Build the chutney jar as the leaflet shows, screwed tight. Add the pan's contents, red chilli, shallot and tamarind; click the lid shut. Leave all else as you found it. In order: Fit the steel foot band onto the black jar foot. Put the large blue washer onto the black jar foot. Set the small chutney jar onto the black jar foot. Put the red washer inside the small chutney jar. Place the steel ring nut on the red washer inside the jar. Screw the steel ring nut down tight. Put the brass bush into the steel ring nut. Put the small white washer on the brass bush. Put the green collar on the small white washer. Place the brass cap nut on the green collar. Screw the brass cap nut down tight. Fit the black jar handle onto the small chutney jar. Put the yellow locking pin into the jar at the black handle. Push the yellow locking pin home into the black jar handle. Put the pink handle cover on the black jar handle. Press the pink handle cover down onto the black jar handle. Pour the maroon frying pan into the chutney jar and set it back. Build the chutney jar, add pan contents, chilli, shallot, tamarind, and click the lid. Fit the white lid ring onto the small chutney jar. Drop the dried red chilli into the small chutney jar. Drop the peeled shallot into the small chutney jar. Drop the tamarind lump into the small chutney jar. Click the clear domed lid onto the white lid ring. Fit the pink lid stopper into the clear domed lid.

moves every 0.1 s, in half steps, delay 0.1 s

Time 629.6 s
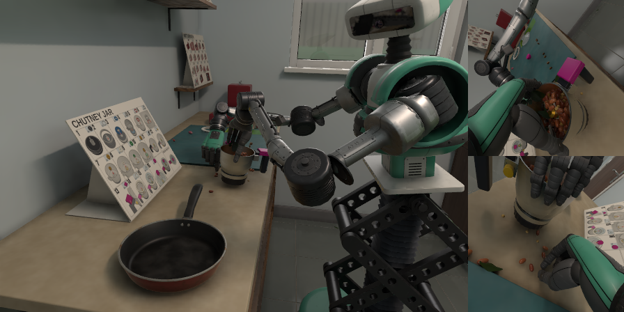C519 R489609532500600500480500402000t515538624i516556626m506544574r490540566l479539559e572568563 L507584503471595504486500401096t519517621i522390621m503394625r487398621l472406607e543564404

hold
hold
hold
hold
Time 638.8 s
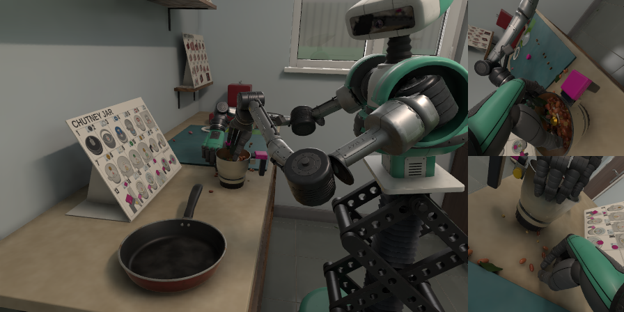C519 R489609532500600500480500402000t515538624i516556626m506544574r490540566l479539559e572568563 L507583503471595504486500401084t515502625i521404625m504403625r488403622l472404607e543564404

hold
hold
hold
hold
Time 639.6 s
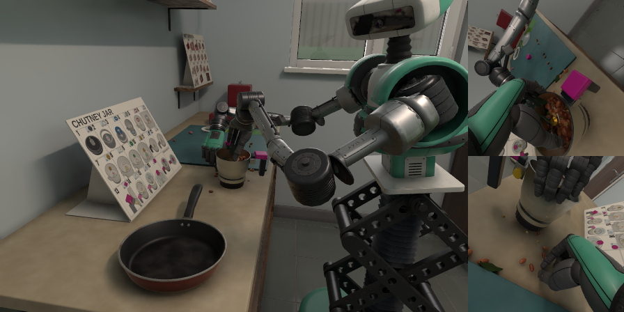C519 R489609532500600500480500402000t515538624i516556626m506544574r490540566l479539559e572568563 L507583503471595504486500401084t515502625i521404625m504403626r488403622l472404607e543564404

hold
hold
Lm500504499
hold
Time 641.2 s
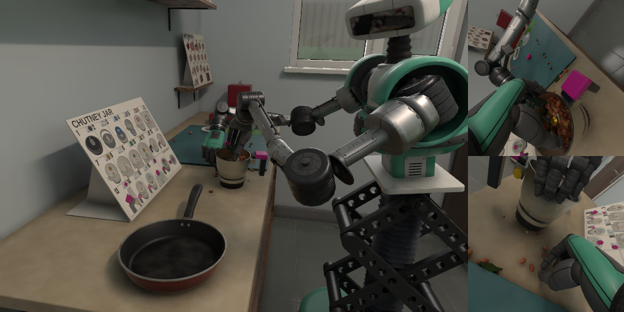C519 R489609532500600500480500402000t515538624i516556626m506544574r490540566l479539559e572568563 L507583503471595504486500401084t515502625i521404625m504403625r488403622l472404607e543564404

hold
hold
hold
hold
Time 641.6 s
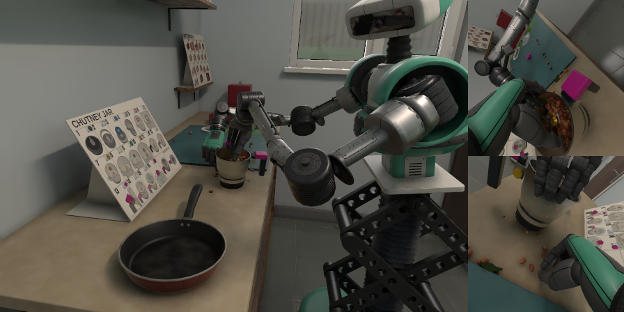C519 R489609532500600500480500402000t515538624i516556626m506544574r490540566l479539559e572568563 L507583503471595504486500401084t515502625i521404625m504404625r488403622l472404607e543564404

hold
hold
hold
hold
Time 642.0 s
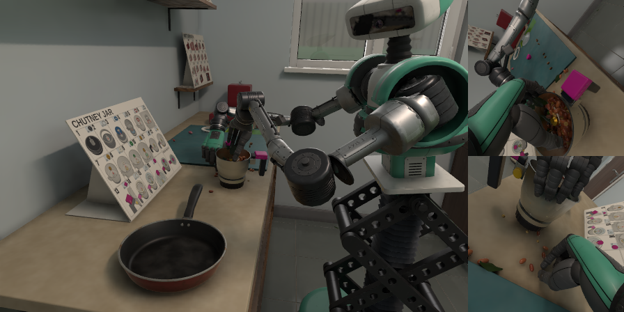C519 R489609532500600500480500402000t515538624i516556626m506544574r490540566l479539559e572568563 L507583503471595504486500401084t515502625i521404625m504404625r488403622l472404607e543564404

hold
hold
hold
hold
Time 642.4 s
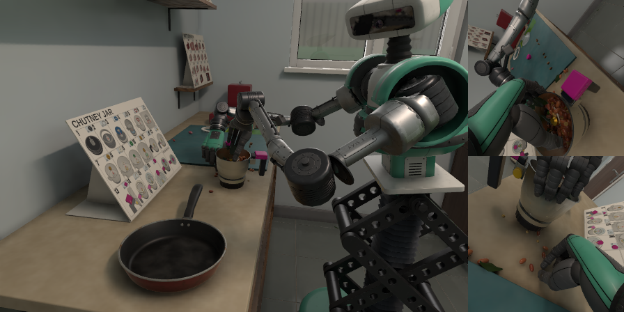C519 R489609532500600500480500402000t515538624i516556626m506544574r490540566l479539559e572568563 L507583503471595504486500401084t515502625i521404625m504404625r488403622l472404607e543564404

hold
hold
hold
hold
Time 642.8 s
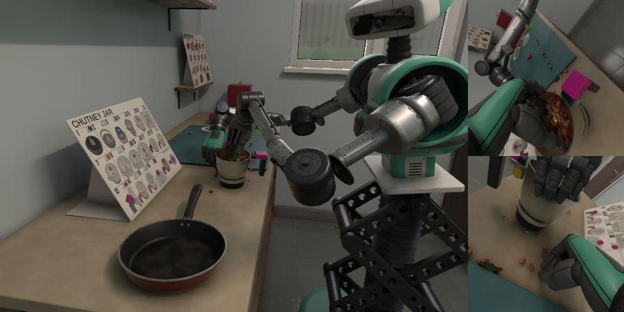C519 R489609532500600500480500402000t515538624i516556626m506544574r490540566l479539559e572568563 L507583503471595504486500401084t515502625i521404625m504404625r488403622l472404607e543564404

hold
hold
hold
hold
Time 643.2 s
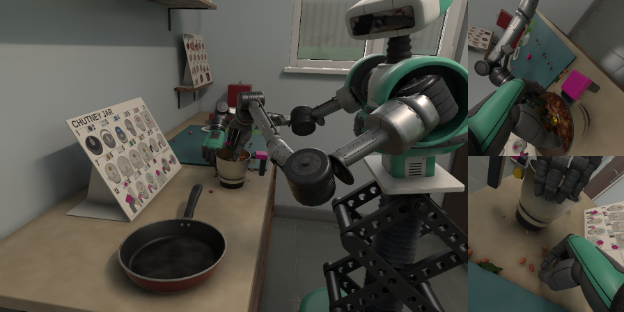C519 R489609532500600500480500402000t515538624i516556626m506544574r490540566l479539559e572568563 L507583503471595504486500401084t515502625i521404625m504404625r488403622l472404607e543564404

hold
hold
hold
L500498500
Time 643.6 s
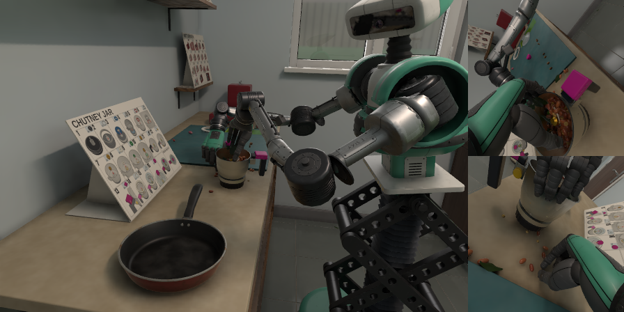C519 R489609532500600500480500402000t515538624i516556626m506544574r490540566l479539559e572568563 L507583503471595504486500401084t515502625i521404625m504404625r488403622l472404607e543564404

L500496502m500503500
L500492502
hold
hold
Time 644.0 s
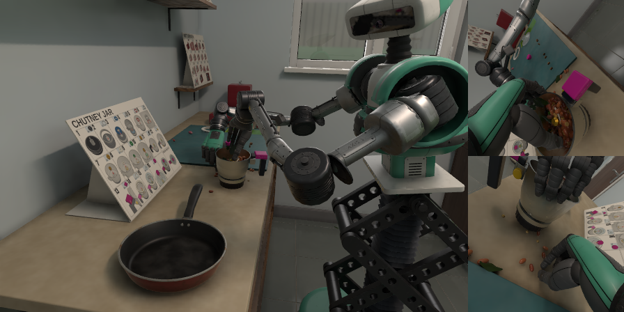C519 R489609532500600500480500402000t515538624i516556626m506544574r490540566l479539559e572568563 L507583503471596504486500401084t515502625i521404625m504404625r488403622l472404607e542563404

hold
hold
hold
hold
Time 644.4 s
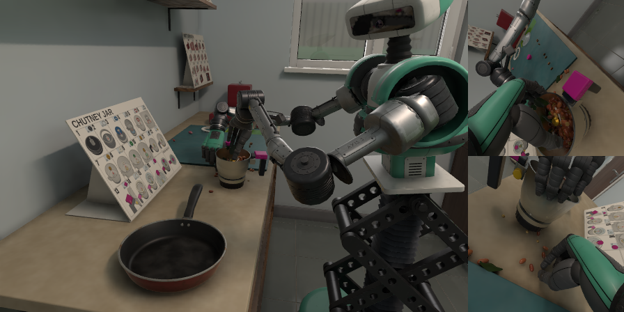C519 R489609532500600500480500402000t515538624i516556626m506544574r490540566l479539559e572568563 L507583503471596504486500401084t515502625i521404625m504404625r488403622l472404607e542563404

hold
hold
hold
hold
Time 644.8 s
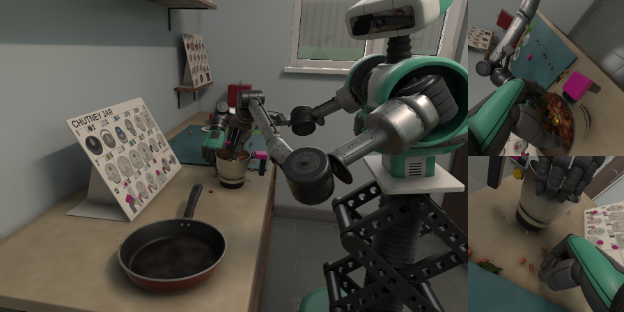C519 R489609532500600500480500402000t515538624i516556626m506544574r490540566l479539559e572568563 L507582503471595504486500401084t515502625i521404625m504404625r488403622l472404607e542563404

hold
hold
hold
Lm500502499
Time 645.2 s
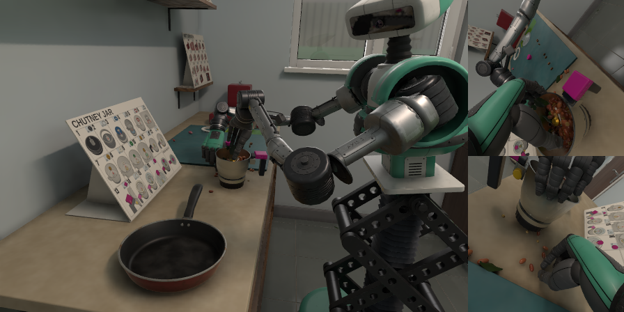C519 R489609532500600500480500402000t515538624i516556626m506544574r490540566l479539559e572568563 L507582503471596504486500401084t515502625i521404625m504404625r488403622l472404607e542563404

hold
hold
hold
hold
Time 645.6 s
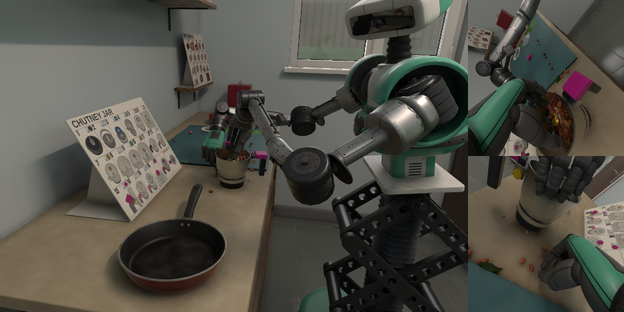C519 R489609532500600500480500402000t515538624i516556626m506544574r490540566l479539559e572568563 L507582503471596504486500401084t515502625i521404625m504404625r488403622l472404607e542563404

Lm500502501
hold
hold
hold
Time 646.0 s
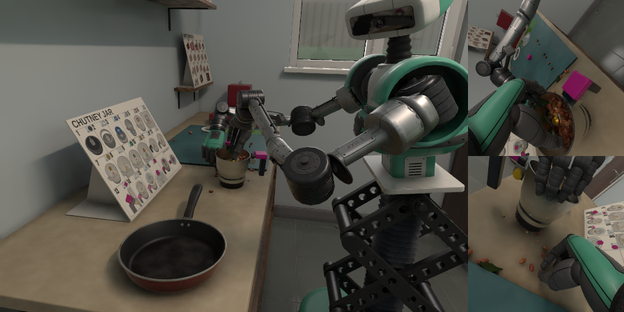C519 R489609532500600500480500402000t515538624i516556626m506544574r490540566l479539559e572568563 L507582503471595504486500401084t515502625i521404625m504403625r488403622l472404607e542563404

hold
hold
hold
Lm500503500
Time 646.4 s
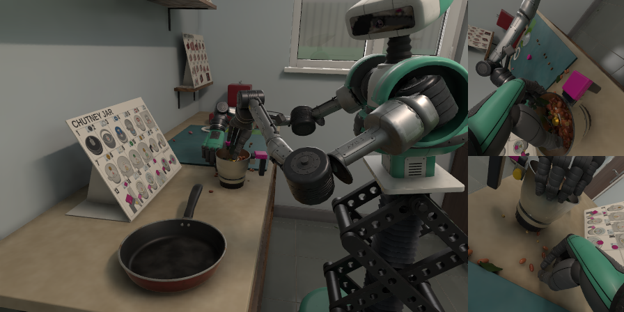C519 R489609532500600500480500402000t515538624i516556626m506544574r490540566l479539559e572568563 L507582503471595504486500401084t515502625i521404625m504403625r488403622l472404607e542563404

hold
hold
Lm500504500
hold
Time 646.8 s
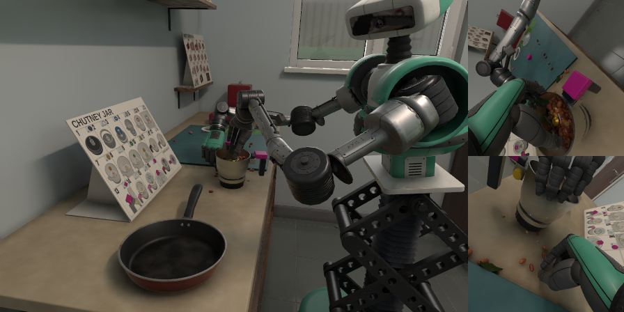C519 R489609532500600500480500402000t515538624i516556626m506544574r490540566l479539559e572568563 L507582503471595504486500401084t515502625i521404625m504403625r488403622l472404607e542563404

hold
hold
hold
hold
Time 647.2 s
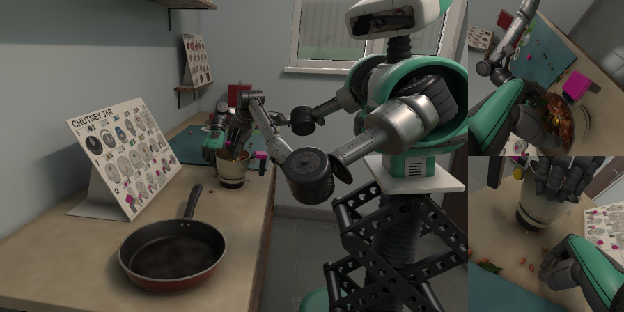C519 R489609532500600500480500402000t515538624i516556626m506544574r490540566l479539559e572568563 L507582503471595504486500401084t515502625i521404625m504404625r488403622l472404606e542563404

hold
hold
hold
hold
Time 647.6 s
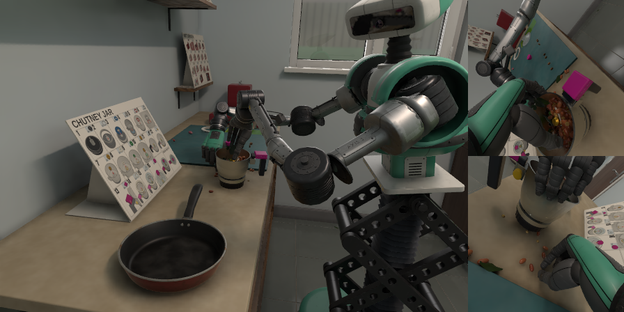C519 R489609532500600500480500402000t515538624i516556626m506544574r490540566l479539559e572568563 L507582503471595504486500401084t515502625i521404625m504404625r488403622l472404607e542563404

hold
hold
hold
hold
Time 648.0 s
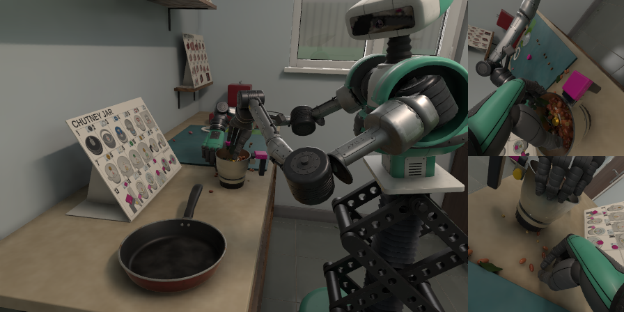C519 R489609532500600500480500402000t515538624i516556626m506544574r490540566l479539559e572568563 L507582503471595504486500401084t515502625i521404625m504404625r488403622l472404606e542563404

hold
hold
hold
hold
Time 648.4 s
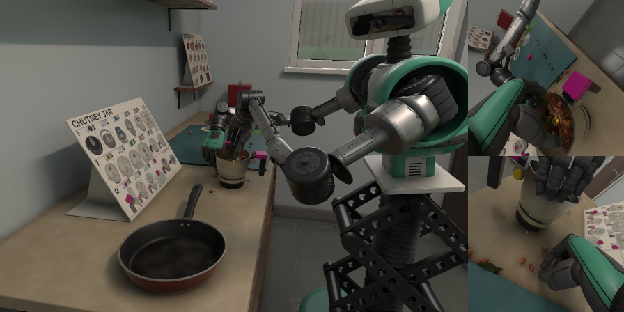C519 R489609532500600500480500402000t515538624i516556626m506544574r490540566l479539559e572568563 L507582503471595504486500401084t515502625i521404625m504404625r488403622l472404606e542563404

hold
hold
hold
hold
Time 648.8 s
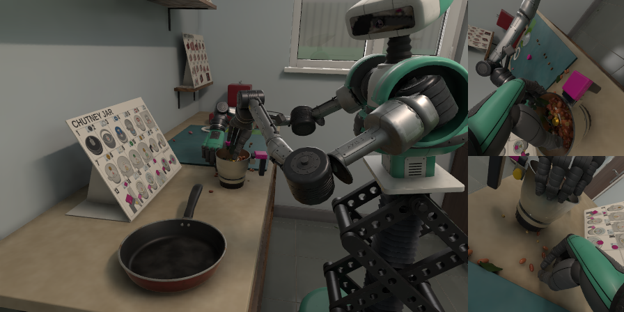C519 R489609532500600500480500402000t515538624i516556626m506544574r490540566l479539559e572568563 L507582503471595504486500401084t515502625i521404625m504404625r488403622l472404607e542563404

hold
hold
hold
L500500500
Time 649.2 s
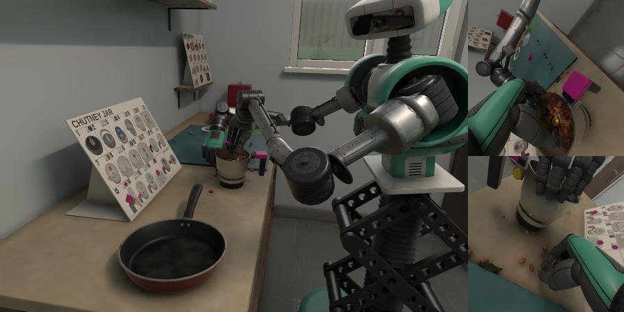C519 R489609532500600500480500402000t515538624i516556626m506544574r490540566l479539559e572568563 L507582503471595504486500401084t515502625i521404625m504404625r488403622l472404606e542563404

L500500504
L502500506m500504500
L503498508
L503498510
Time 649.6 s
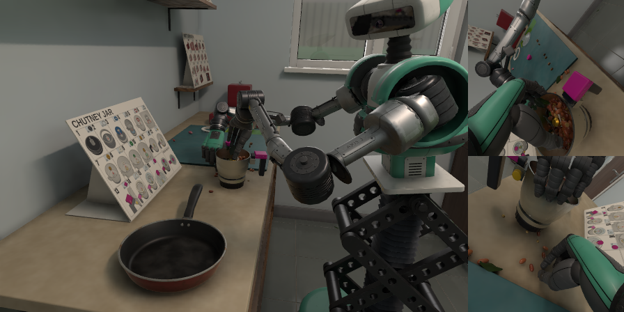C519 R489609532500600500480500402000t515538624i516556626m506544574r490540566l479539559e572568563 L507583504471596504486500401083t515502625i521404625m504405625r488403622l472404606e542563405

L503498510
L503500510m500502500
L501500508
L501500508
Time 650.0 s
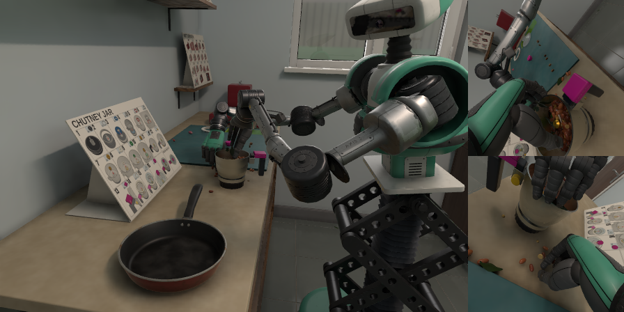C519 R489609532500600500480500402000t515538624i516556626m506544574r490540566l479539559e572568563 L508583506471595504486500401082t515502625i521404625m504406625r488403622l472404606e542563407

L503500508m500498500
Lm500497500
hold
hold
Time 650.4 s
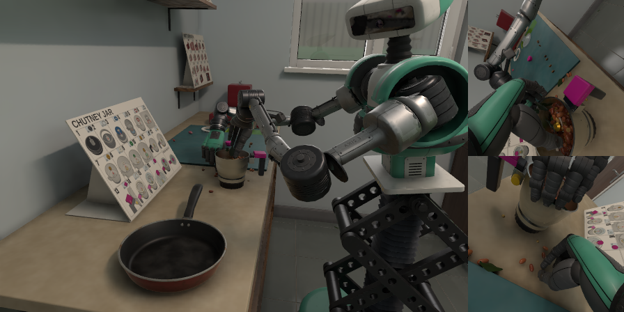C519 R489609532500600500480500402000t515538624i516556626m506544574r490540566l479539559e572568563 L508583508471596504486500401083t515502625i521404625m504404625r488403622l472404606e541563408

hold
hold
hold
hold
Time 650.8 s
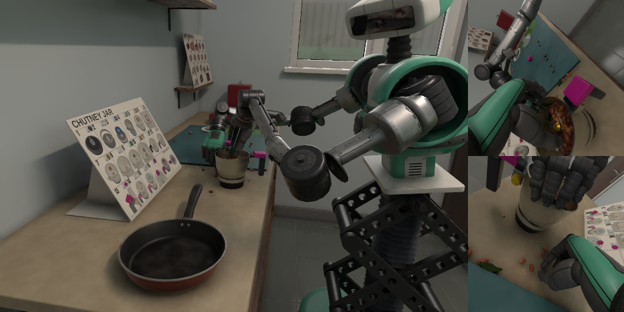C519 R489609532500600500480500402000t515538624i516556626m506544574r490540566l479539559e572568563 L508583508471596504486500401084t515502625i521404625m504404625r488403622l472404606e541563408

hold
hold
hold
L500498500
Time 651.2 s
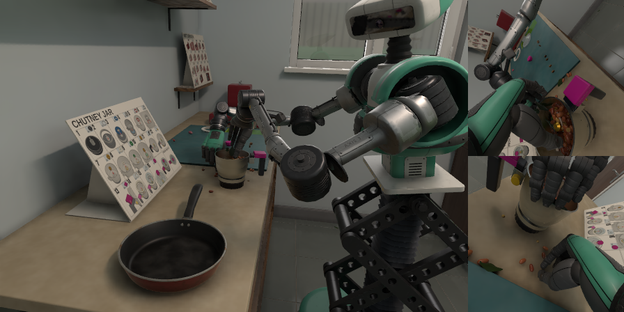C519 R489609532500600500480500402000t515538624i516556626m506544574r490540566l479539559e572568563 L508583508471596504486500401084t515502625i521404625m504404625r488403622l472404606e541563408

hold
hold
hold
hold
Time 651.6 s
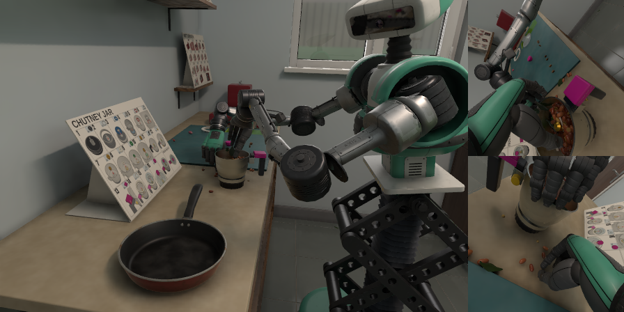C519 R489609532500600500480500402000t515538624i516556626m506544574r490540566l479539559e572568563 L508582508471596504486500401084t515502625i521404625m504404625r488403622l472404606e541563408

hold
hold
hold
hold
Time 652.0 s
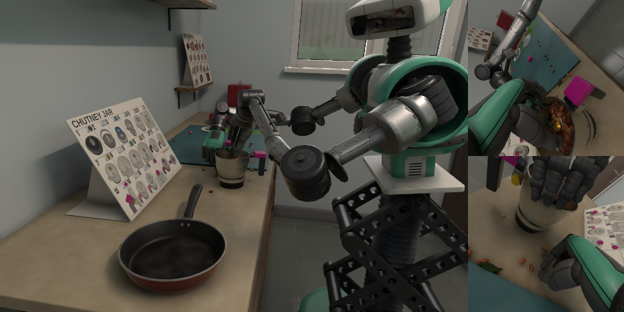C519 R489609532500600500480500402000t515538624i516556626m506544574r490540566l479539559e572568563 L508582508471596504486500401084t515502625i521404625m504404625r488403622l472404606e541563408

hold
hold
hold
hold
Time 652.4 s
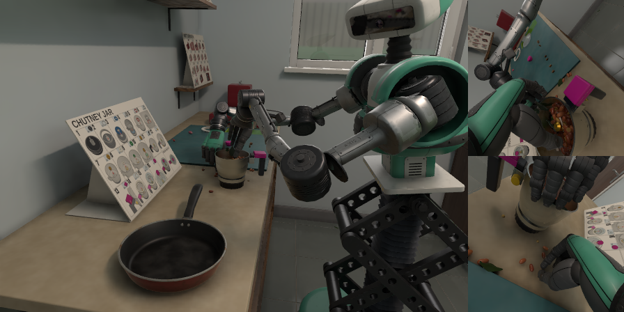C519 R489609532500600500480500402000t515538624i516556626m506544574r490540566l479539559e572568563 L508582508471596504486500401084t515502625i521404625m504404625r488403622l472404606e541563408

hold
hold
hold
hold
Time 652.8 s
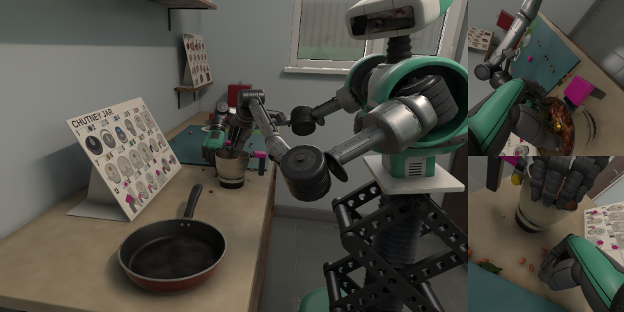C519 R489609532500600500480500402000t515538624i516556626m506544574r490540566l479539559e572568563 L508582508471596504486500401084t515502625i521404625m504404625r488403622l472404606e541563408

hold
hold
hold
hold
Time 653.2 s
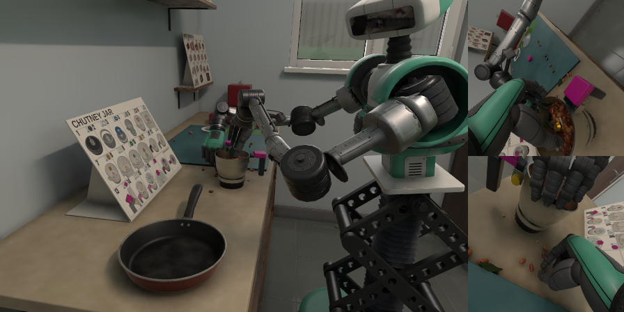C519 R489609532500600500480500402000t515538624i516556626m506544574r490540566l479539559e572568563 L508582508471596504486500401084t515502625i521404625m504404625r488403622l472404606e541563408

hold
hold
hold
hold
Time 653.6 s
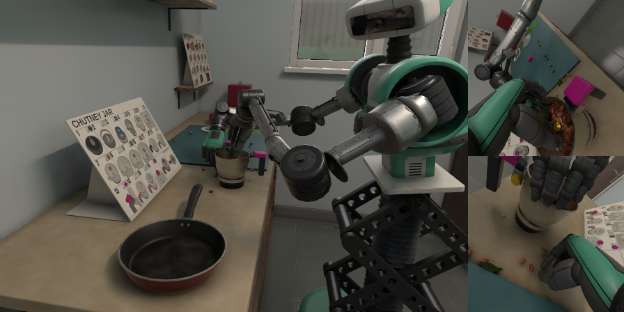C519 R489609532500600500480500402000t515538624i516556626m506544574r490540566l479539559e572568563 L508582508471596504486500401084t515502625i521404625m504404625r488403622l472404606e541563408

hold
hold
hold
hold
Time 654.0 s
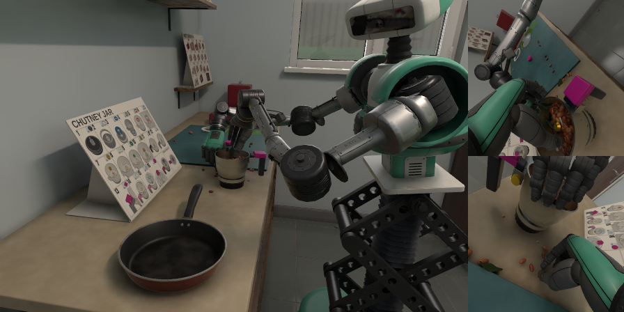C519 R489609532500600500480500402000t515538624i516556626m506544574r490540566l479539559e572568563 L508582508471596504486500401084t515502625i521404625m504404625r488403622l472404606e541563408

hold
hold
hold
hold
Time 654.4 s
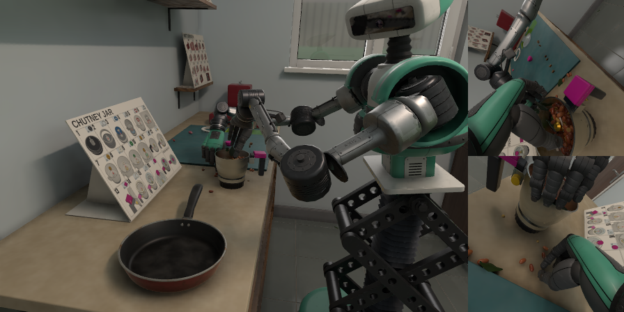C519 R489609532500600500480500402000t515538624i516556626m506544574r490540566l479539559e572568563 L508582508471596504486500401084t515502625i521404625m504404625r488403622l472404606e541563408

hold
hold
hold
hold
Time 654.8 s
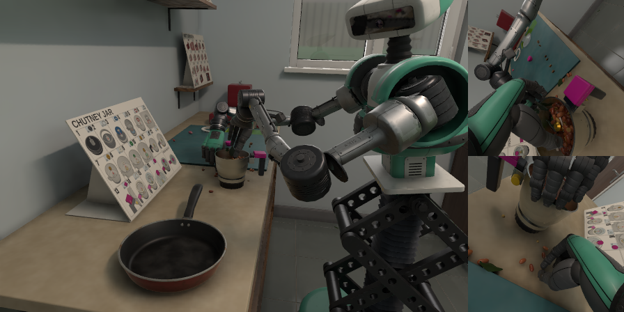C519 R489609532500600500480500402000t515538624i516556626m506544574r490540566l479539559e572568563 L508582508471596504486500401084t515502625i521404625m504404625r488403622l472404606e541563408

hold
hold
hold
hold
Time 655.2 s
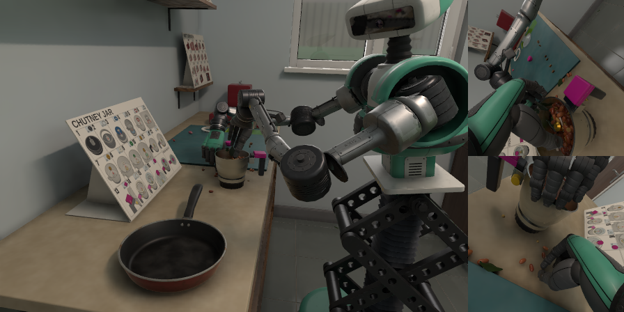C519 R489609532500600500480500402000t515538624i516556626m506544574r490540566l479539559e572568563 L508582508471596504486500401084t515502625i521404625m504404625r488403622l472404606e541563408

hold
hold
hold
hold
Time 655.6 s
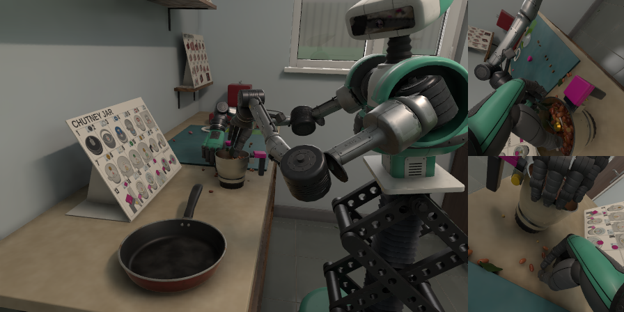C519 R489609532500600500480500402000t515538624i516556626m506544574r490540566l479539559e572568563 L508582508471596504486500401084t515502625i521404625m504404625r488403622l472404606e541563408

hold
hold
hold
hold
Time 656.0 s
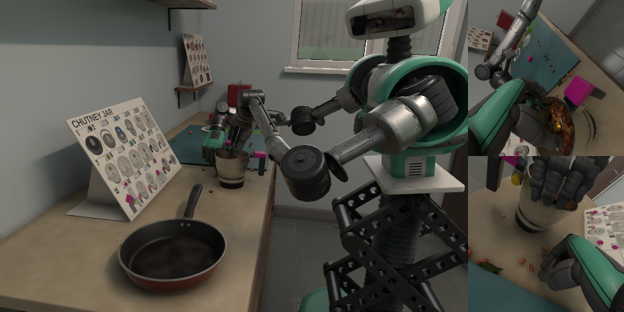C519 R489609532500600500480500402000t515538624i516556626m506544574r490540566l479539559e572568563 L508582508471596504486500401084t515502625i521404625m504404625r488403622l472404606e541563408

hold
hold
hold
hold
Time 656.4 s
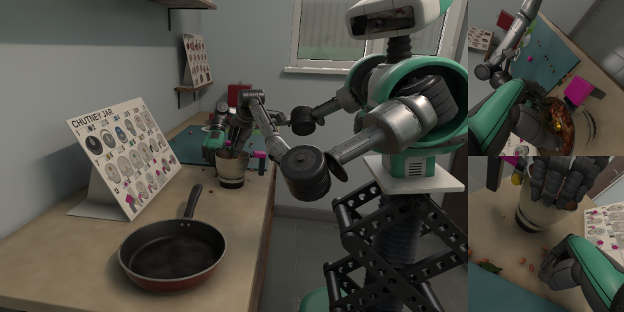C519 R489609532500600500480500402000t515538624i516556626m506544574r490540566l479539559e572568563 L508582508471596504486500401084t515502625i521404625m504404625r488403622l472404606e541563408

hold
hold
hold
hold
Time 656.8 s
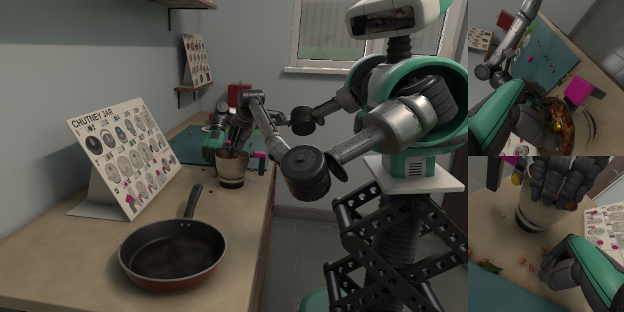C519 R489609532500600500480500402000t515538624i516556626m506544574r490540566l479539559e572568563 L508582508471596504486500401084t515502625i521404625m504404625r488403622l472404606e541563408

hold
hold
hold
hold
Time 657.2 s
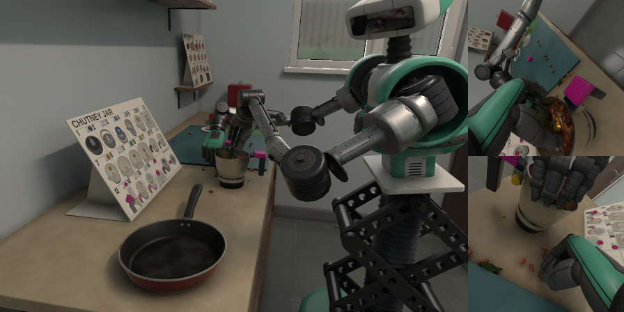C519 R489609532500600500480500402000t515538624i516556626m506544574r490540566l479539559e572568563 L508582508471596504486500401084t515502625i521404625m504404625r488403622l472404606e541563408

hold
hold
hold
hold
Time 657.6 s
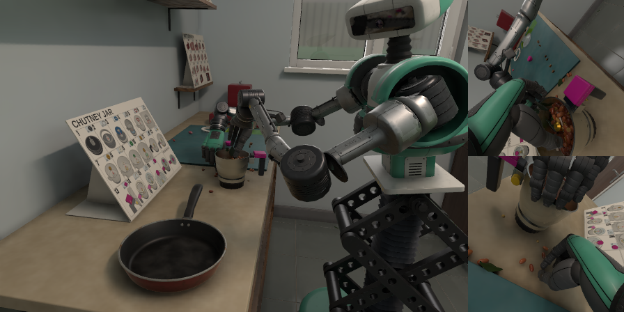C519 R489609532500600500480500402000t515538624i516556626m506544574r490540566l479539559e572568563 L508582508471596504486500401084t515502625i521404625m504404625r488403622l472404606e541563408

hold
hold
hold
hold
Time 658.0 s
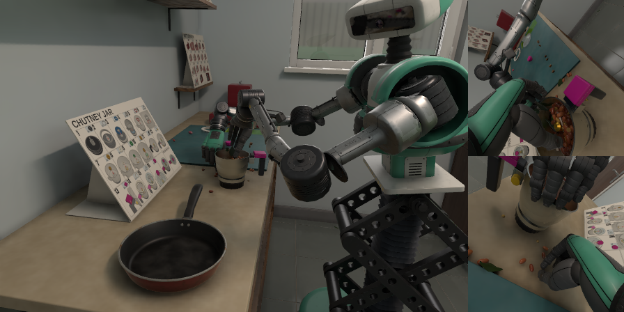C519 R489609532500600500480500402000t515538624i516556626m506544574r490540566l479539559e572568563 L508582508471596504486500401084t515502625i521404625m504404625r488403622l472404606e541563408

hold
hold
hold
hold
